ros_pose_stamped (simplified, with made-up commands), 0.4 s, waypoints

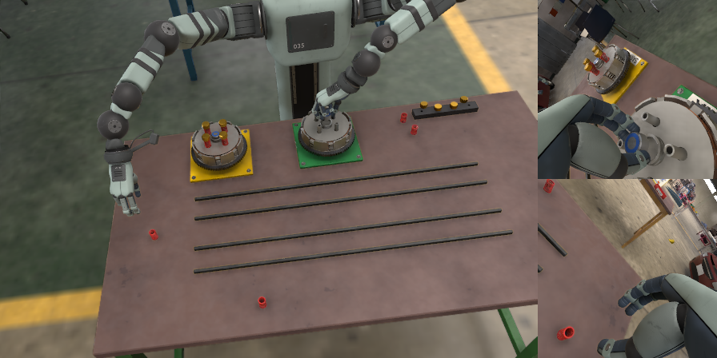R 624 -520 157, 0 0 -100, 100 -6 0, 40, tips 13 13 105, 20 65 105, 5 65 105, -9 34 56. L 362 9 119, 0 -1 -100, 0 100 -1, 18, tips 12 -24 104, 19 -55 105, 5 -56 105, -8 -36 47. Base. Camera 1333 -176 1052, -63 -1 -78, 10 99 -9
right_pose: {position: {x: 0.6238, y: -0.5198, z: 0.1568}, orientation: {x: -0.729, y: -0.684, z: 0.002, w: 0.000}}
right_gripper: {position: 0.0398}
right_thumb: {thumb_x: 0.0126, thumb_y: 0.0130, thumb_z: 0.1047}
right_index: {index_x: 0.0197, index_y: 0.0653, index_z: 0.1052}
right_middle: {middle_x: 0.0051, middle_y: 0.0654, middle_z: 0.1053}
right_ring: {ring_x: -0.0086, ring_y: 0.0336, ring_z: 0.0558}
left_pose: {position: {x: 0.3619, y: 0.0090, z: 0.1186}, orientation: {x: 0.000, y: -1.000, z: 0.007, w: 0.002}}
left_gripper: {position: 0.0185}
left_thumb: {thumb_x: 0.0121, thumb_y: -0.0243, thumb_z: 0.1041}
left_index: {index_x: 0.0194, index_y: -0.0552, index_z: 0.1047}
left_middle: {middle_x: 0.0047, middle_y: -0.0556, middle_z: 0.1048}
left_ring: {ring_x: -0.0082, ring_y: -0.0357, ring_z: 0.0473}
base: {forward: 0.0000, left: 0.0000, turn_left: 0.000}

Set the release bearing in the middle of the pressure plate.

right_pose: {position: {x: 0.6239, y: -0.5199, z: 0.1568}, orientation: {x: -0.729, y: -0.684, z: 0.002, w: 0.000}}
right_thumb: {thumb_x: 0.0126, thumb_y: 0.0128, thumb_z: 0.1047}
right_index: {index_x: 0.0197, index_y: 0.0654, index_z: 0.1052}
right_middle: {middle_x: 0.0048, middle_y: 0.0653, middle_z: 0.1053}
right_ring: {ring_x: -0.0086, ring_y: 0.0336, ring_z: 0.0550}
left_pose: {position: {x: 0.3621, y: 0.0086, z: 0.1125}, orientation: {x: 0.000, y: -1.000, z: 0.007, w: 0.002}}
left_gripper: {position: 0.0036}
left_thumb: {thumb_x: 0.0122, thumb_y: -0.0353, thumb_z: 0.1011}
left_index: {index_x: 0.0186, index_y: -0.0499, index_z: 0.1032}
left_middle: {middle_x: 0.0046, middle_y: -0.0504, middle_z: 0.1031}
left_ring: {ring_x: -0.0082, ring_y: -0.0349, ring_z: 0.0480}
